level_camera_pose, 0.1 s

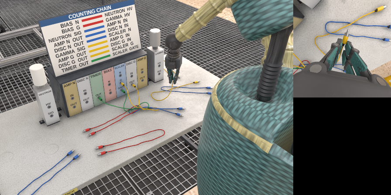R 124 852 1338, 3 100 8, 95 0 -32, 12. Camera 961, -2 59 81, 100 3 0
R531713585503600508595500468012

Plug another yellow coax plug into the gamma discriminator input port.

R518710579499600508600501503006
